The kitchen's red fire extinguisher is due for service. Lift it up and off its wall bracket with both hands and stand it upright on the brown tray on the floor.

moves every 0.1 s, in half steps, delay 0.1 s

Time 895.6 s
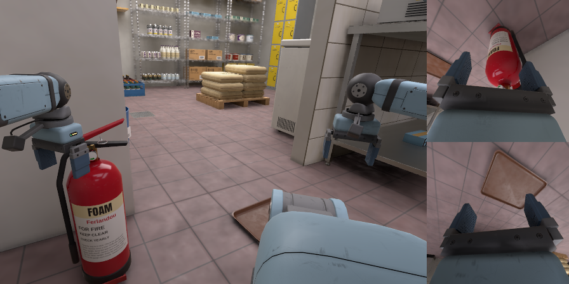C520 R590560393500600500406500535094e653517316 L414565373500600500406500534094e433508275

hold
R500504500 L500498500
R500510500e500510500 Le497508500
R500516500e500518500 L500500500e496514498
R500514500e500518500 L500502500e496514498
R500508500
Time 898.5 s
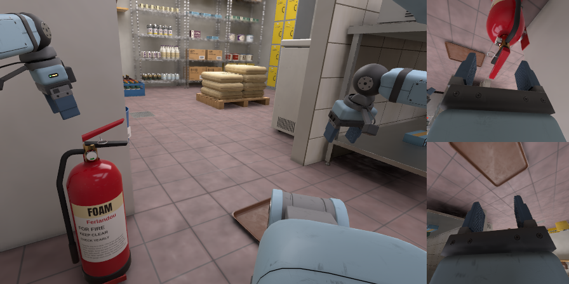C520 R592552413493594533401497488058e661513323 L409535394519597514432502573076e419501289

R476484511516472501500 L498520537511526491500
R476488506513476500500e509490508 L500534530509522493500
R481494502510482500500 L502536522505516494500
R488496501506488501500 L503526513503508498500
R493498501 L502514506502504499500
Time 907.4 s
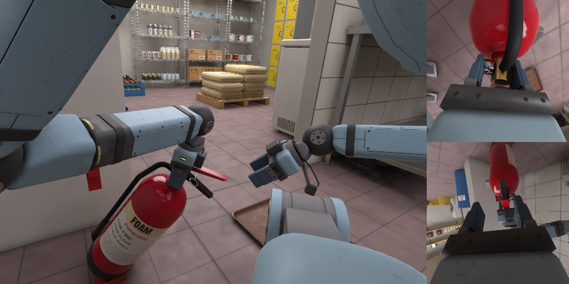C520 R527571387424562516482504402058e646522327 L479580391470595509515495599048e433526306

R489500493501494502500e497488512 L522518496502500499500
Re499490508 L509510498
hold
hold
hold
R491508502
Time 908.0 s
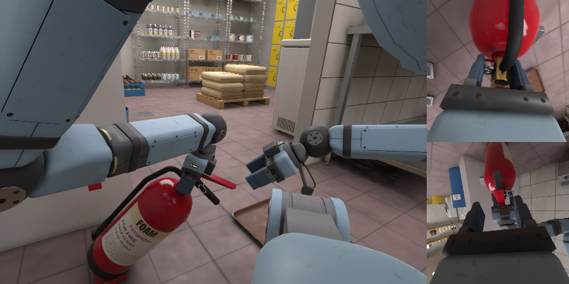C520 R525572385422561514486504401058e644521329 L483583390467594509515495599048e437529308

R481518502500502497500
R468532502499504496500e459500506
R457540503499504496500e446494509
R458540505e443490511
R464532505502500499500e449486512
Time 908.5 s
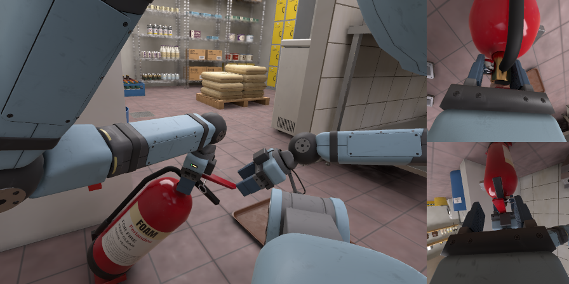C520 R518578386424563515484504401058e636520330 L483583390467594509514495599048e437529308

R472524506e460488511
R481516505e471492508
R491508502
hold
hold
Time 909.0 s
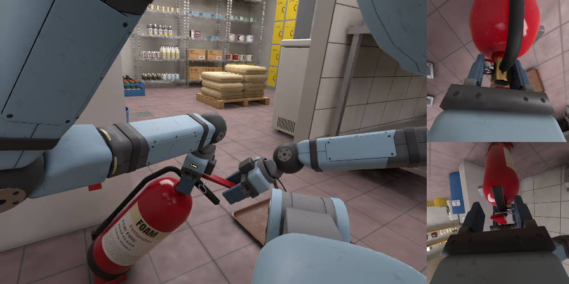C520 R512584387424564516484505401058e626518332 L483583390467594509514495599048e437529308

hold
R500500500500500500460
R500498500500500500460
R500498500500500500460
hold
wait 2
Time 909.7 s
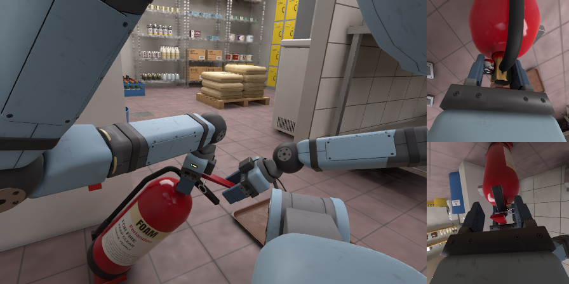C520 R511584387424564516484505401058e626518332 L483583390467594509514495599048e437529308

R500500500500500500460
R499500498500500500473
hold
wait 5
R500498500 L500498500502500496500
R500496500 L502492499
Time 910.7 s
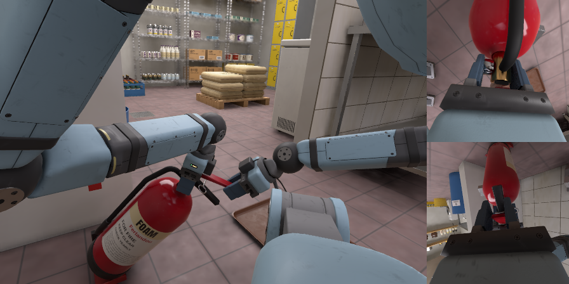C520 R512584387424564515484505401025e626518332 L483583390467594509515495599048e437529307

R503492500500500497500 L503488500
R503488500499500496500 L504486499
R506482501499500496500 L506480501501500494500
R507474502499500493500 L508474501501498492500
R510462503498500491500 L513466500500498490500
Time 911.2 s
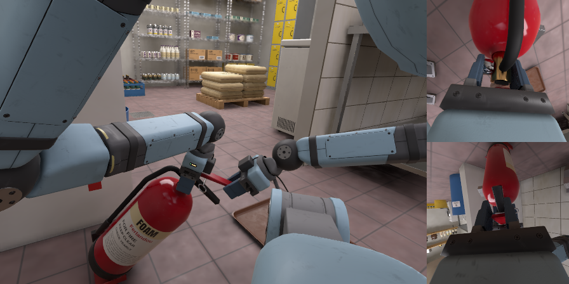C520 R512583387426566515484504401025e627516333 L483582390469595509516496599048e436529307

R514454502497498492500 L516460498499496488500
R516448501493496491500 L517454492491494489500
R517448502489496489500e518462529 L518454494486494488500
R522450506487498487500e515458529 L522456496483494485500
R522456508489500486500e512460526 L524460502488498484500
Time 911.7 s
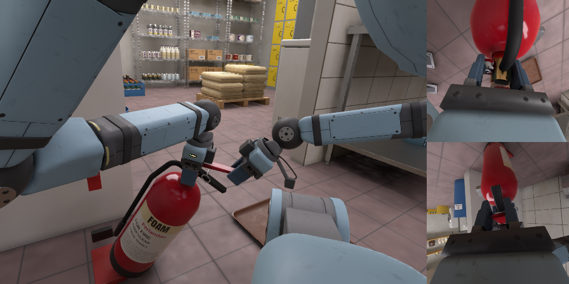C520 R515572388435575513485504401025e631507341 L486576391482598509515494599049e436528306

R527454512491500482500 L528462506487498483500
R529450515493500481500 L533460510488498481500
R532448518491502479500 L537456515490498480500e530520522
R533450520491502479500 L538452516491500479500e531520524
R533454523494502482500 L536454520494500479500e528516526
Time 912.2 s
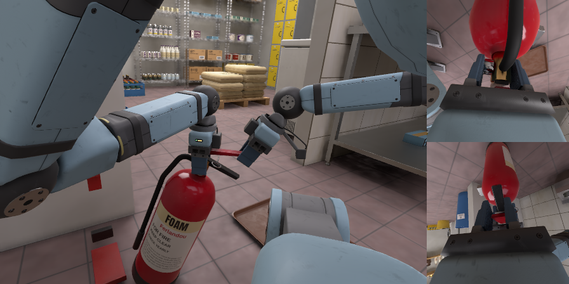C520 R521561391451587504486496401025e632496348 L494570393501600497514503599048e441532310

R531458524498502484500 L534452524498500481500e524512527
R531454524502504486500 L534446527501502482500e521508527
R534452524503504485500 L533438530504502482500e520506530
R535450526505502486500 L530432532504502482500e520506533
R534450527505504486500 L528432534504502482500e518506534
